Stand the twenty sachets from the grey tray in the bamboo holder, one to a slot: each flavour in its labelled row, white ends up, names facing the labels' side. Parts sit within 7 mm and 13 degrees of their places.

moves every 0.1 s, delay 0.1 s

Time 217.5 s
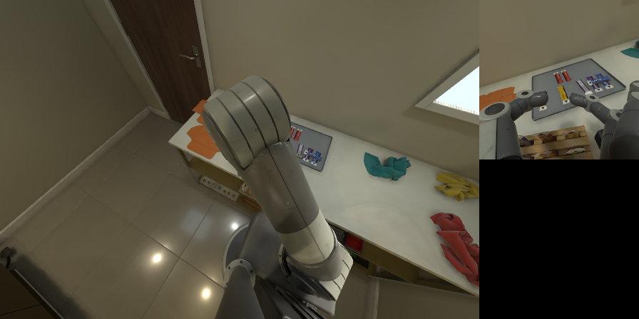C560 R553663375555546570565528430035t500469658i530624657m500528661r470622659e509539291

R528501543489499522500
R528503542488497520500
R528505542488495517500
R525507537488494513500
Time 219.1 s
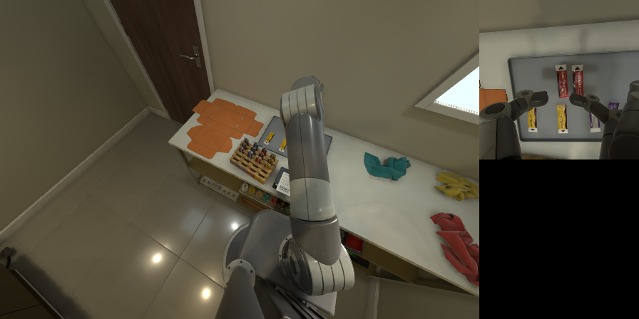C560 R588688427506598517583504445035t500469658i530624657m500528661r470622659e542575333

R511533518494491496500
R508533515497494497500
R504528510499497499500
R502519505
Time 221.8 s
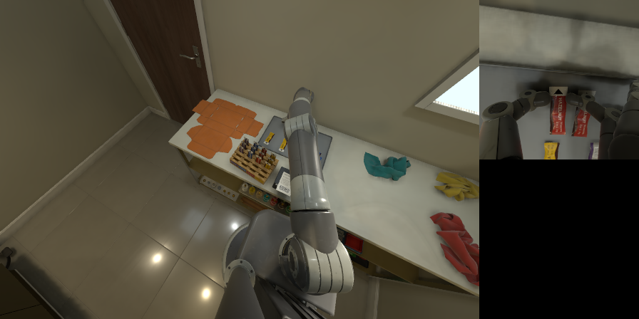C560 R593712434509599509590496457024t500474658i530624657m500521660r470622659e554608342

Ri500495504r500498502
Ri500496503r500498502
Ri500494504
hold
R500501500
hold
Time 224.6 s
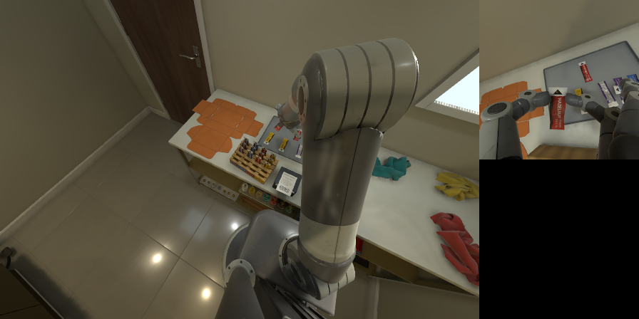C560 R563654401526572564569532436023t500474658i530613666m500520660r470612667e532531291

R461490458509500483500e474495474
R461493456509499481500
R460496455509498479500
R458500454509498476500
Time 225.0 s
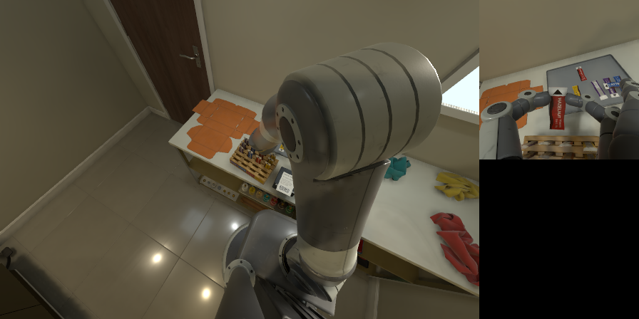C560 R544648379543550575578522441023t500474658i530613666m500520660r470612667e518529277

R457504453509497474500
R457511454509497475500e432536498
R460518457509499476500e435546508
R465527464508501480500e441554517
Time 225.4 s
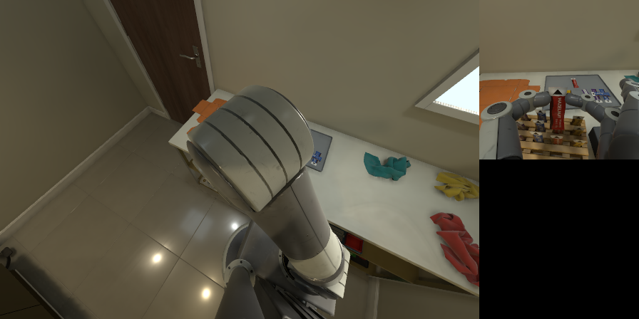C560 R528649361552526581584501446023t500474658i530613666m500520660r470612667e499537275

R471536471506504485500e446559515
R479541480504506489500
R493542499504509494500
R507538515504510498500
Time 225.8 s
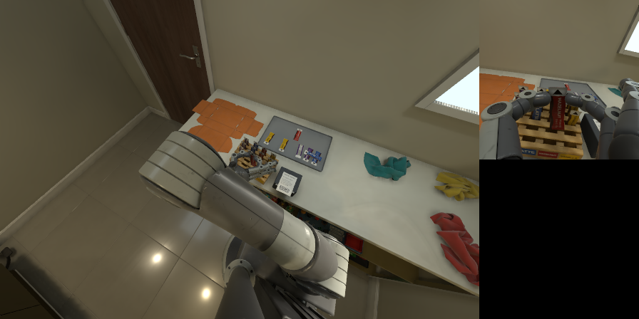C560 R515664347561503579578485440023t500474658i530613666m500520660r470612667e472567282

R514526522502506500500
R514514519
R508506510
hold
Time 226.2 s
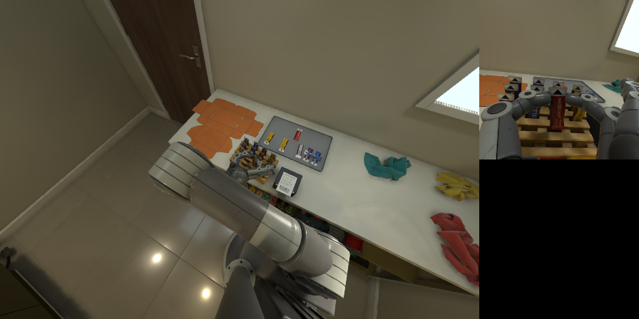C560 R520673354567500574573486433023t500474658i530613666m500520660r470612667e470576288

hold
hold
hold
R501504500
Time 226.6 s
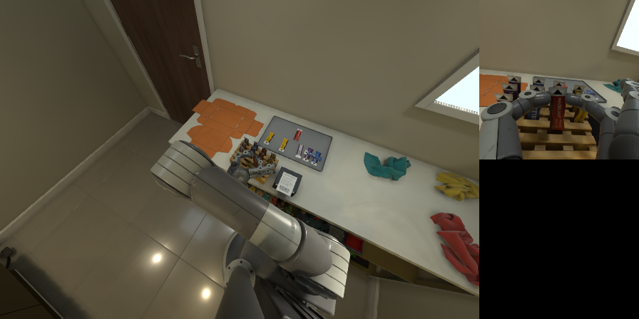C560 R520674355567500574573486434023t500474658i530613666m500520660r470612667e470576289

R501508501
R498508503
R495507504500500501500
R498507501501500504500
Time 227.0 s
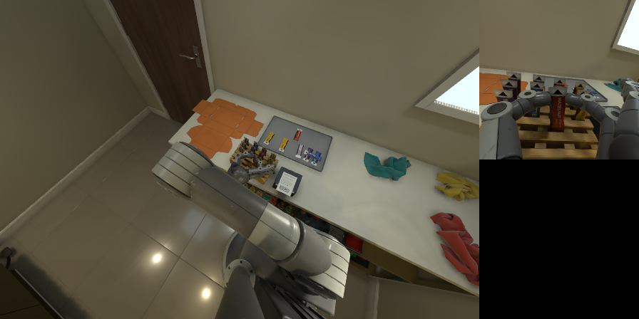C560 R520677356567501574573486434023t500474658i530613666m500520660r470612667e469579290

R504508497502500508500
R507511494501500511500
R507514493500501512500
R505514495498501510500
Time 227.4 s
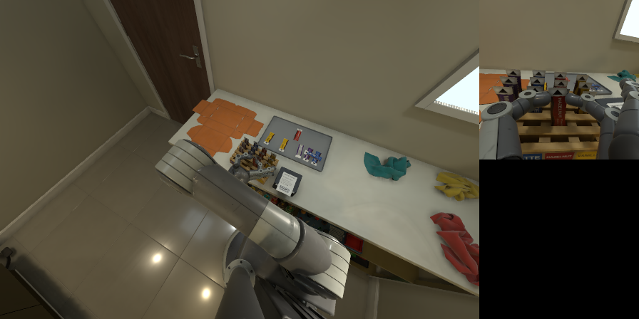C560 R521682354567508574574497433023t500474658i530613666m500520660r470612667e472578293

R503513497497500507500e510495512
R501507499498500504500e507497508
hold
hold
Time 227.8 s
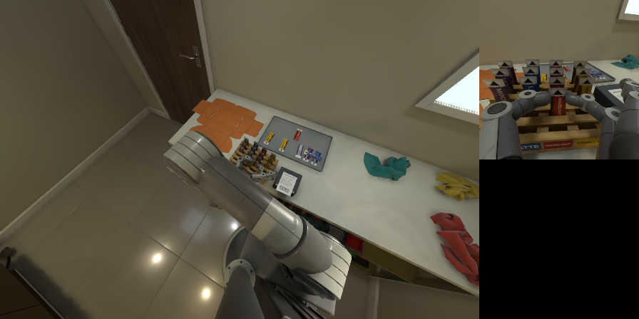C560 R522686353566515573574502433024t500474658i530613666m500521660r470612667e475577296

hold
R499500499m500498499r500505496
Rt500501500m500499500r500502499
R497497496t500499500m500501500r500501500
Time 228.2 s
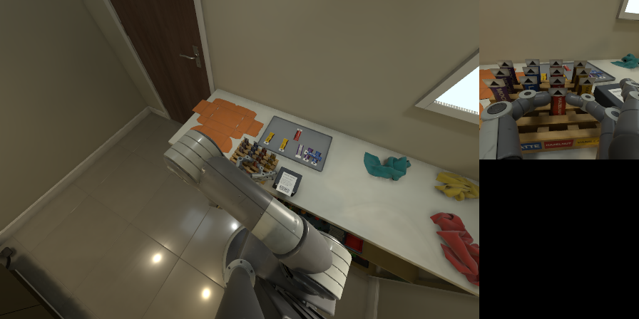C560 R522686353566516573574502433024t500474658i530613666m500521661r470612667e475576296

R495492494t500497500m500502500
R494482492t500496500m500504500
R493471492t500496500i500504497m500507500r500504497
R495456494t500498500i500508495m500505499r500508494
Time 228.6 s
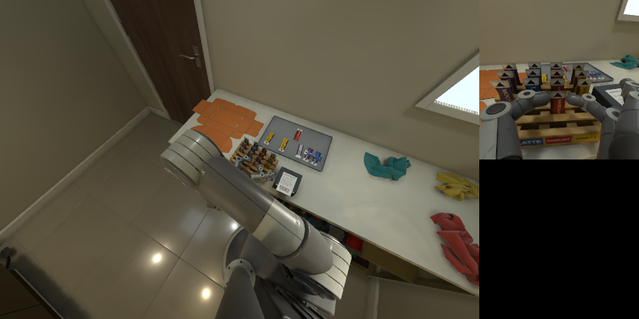C560 R520680350566516573574502433030t500471658i530613666m500524661r470612668e476569292

R499445496501501501500i500508494r500510492
R506443500506506506500i500506495r500506495
R512446505512512513500i500503497r500505495
R517458510515519518500r500504496
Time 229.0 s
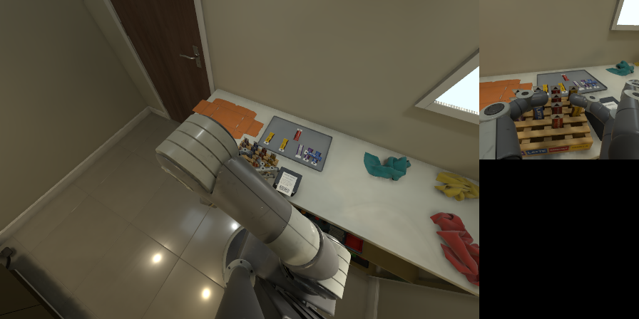C560 R520660350568516572572508431035t500469658i530619662m500528660r470620661e486552285

R521470512517524521500i500505496
R523480513518527521500i500505496
R525486513517528520500i500505496
R526491513517528519500i500502498
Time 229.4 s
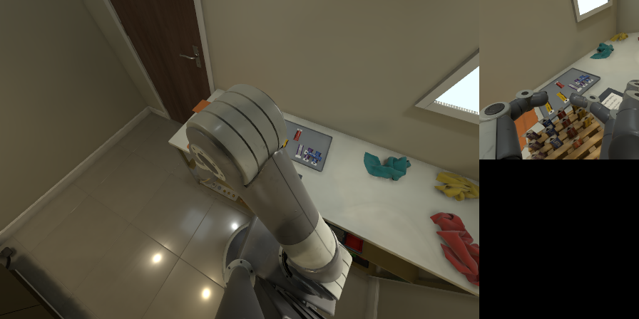C560 R530645354585526547531548418035t500469658i530623659m500528660r470624657e503540286

R526494513517528519500
R526497513517528518500
R528499513517528517500
R529501514517528516500
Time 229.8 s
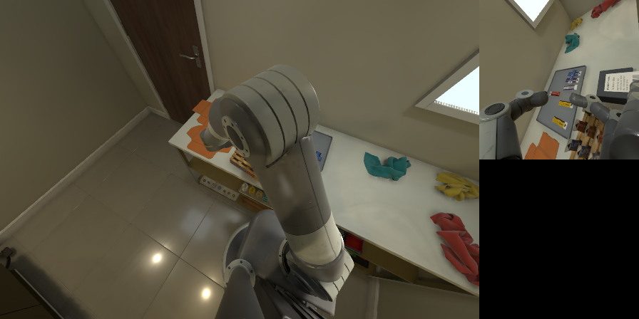C560 R540643358589540520485569429035t500469658i530624657m500528660r470624657e510538290

R529502513518528515500
R529504513518529514500
R529505512518529513500
R530507513518529513500
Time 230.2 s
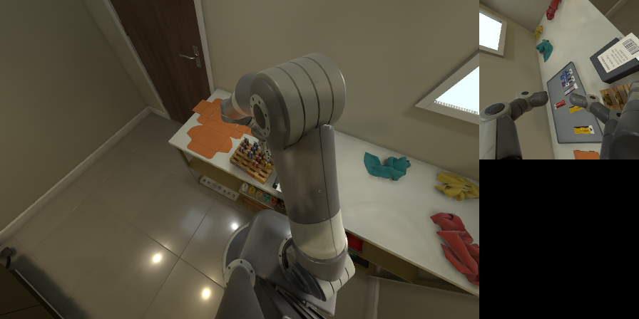C560 R555645364579560492440575473035t500469658i530624657m500528660r470624657e522538298

R530508512518529512500
R530510512518529511500
R530512512518530511500
R530513512518531511500
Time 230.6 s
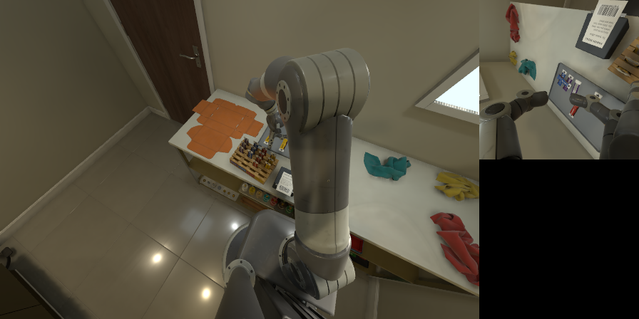C560 R566649369563575480427566518035t500469658i530625657m500528660r470624657e530539302

R530515511517531510500
R530518510517531509500
R529521510517531509500
R527523510516532508500
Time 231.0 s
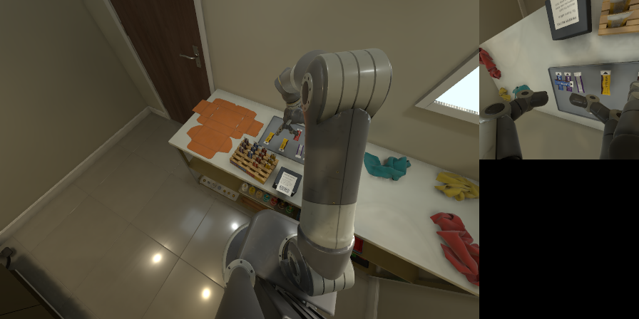C560 R579656374541588477441545567035t500469658i530625657m500528660r470624657e541541307

R526525509515532508500
R525528508515532508500
R524530507514533507500
R523532506513534507500
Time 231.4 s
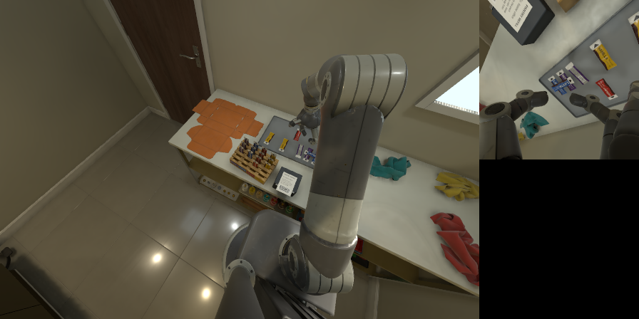C560 R591669378517597485486518597035t500469658i530625657m500528660r470624657e554546313

R521534507513534506500
R519537506513534506500
R518541505511532506500
R516542504507524504500
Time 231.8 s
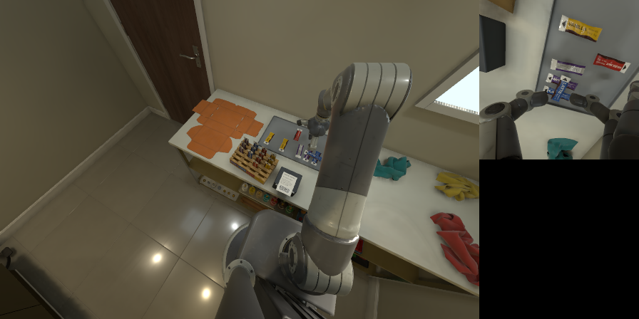C560 R601685382503600498538501592035t500469658i530625657m500528660r470624657e564553318

R513541504504516501500
R507535503501507500500
R502527501500501500500
R500515500
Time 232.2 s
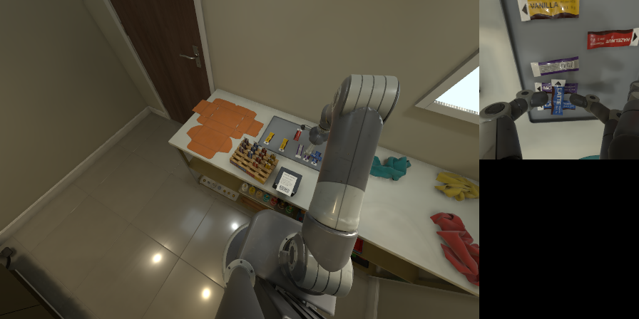C560 R606700384501600502557498582035t500469658i530625657m500528660r470624657e568561323

hold
hold
hold
hold
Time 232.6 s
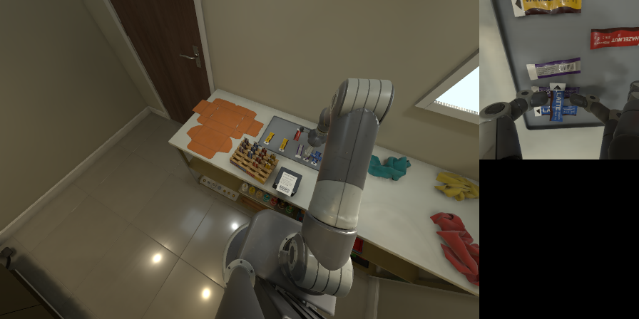C560 R606704384501600502556498583035t500469658i530625657m500528660r470624657e569563324

R500507500
R500514500
R500516500
R499514500
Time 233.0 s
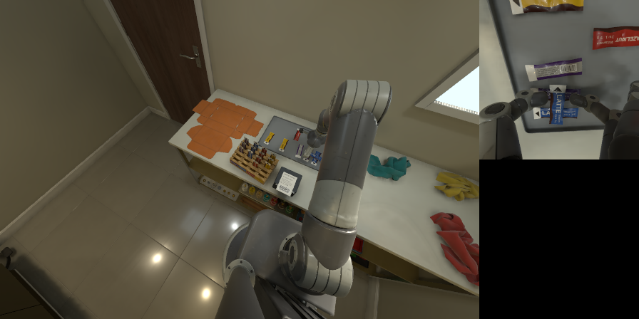C560 R606708384501600502556498583035t500469658i530625657m500528660r470624657e570566326

R499508500
hold
hold
Rt500504500m500496500
Rt500505500m500495500
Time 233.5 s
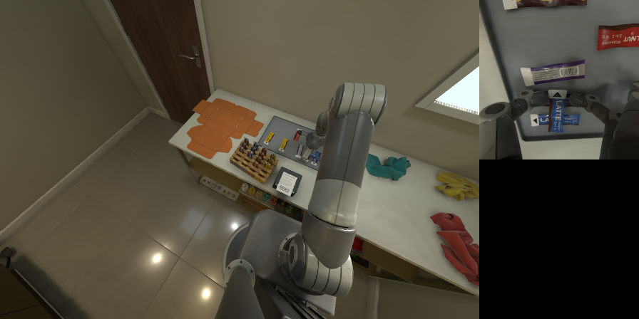C560 R606710384501600502556498583035t500469658i530625657m500528660r470624657e570568327

Rm500495500
Rt500503500m500495500
Rt500503500m500495500
Rt500498500m500499500
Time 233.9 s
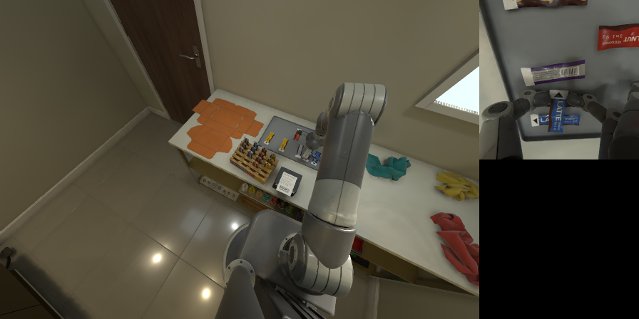C560 R606710384501600502556498583025t500474658i530625657m500522660r470624657e570568327

Rt500499499i500496503m500499499r500497503
Ri500494505r500494505
Rt500502500i500493506m500497500r500493506
Ri500494505r500493505
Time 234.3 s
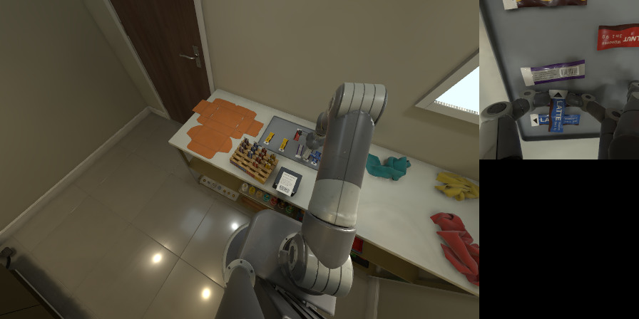C560 R606710384501600502556498583025t500473657i530621660m500521659r470622659e570568326

Ri500495504m500498500r500495504
R500500500r500496503
R500495500i500498502m500498499
R500488500i500498501
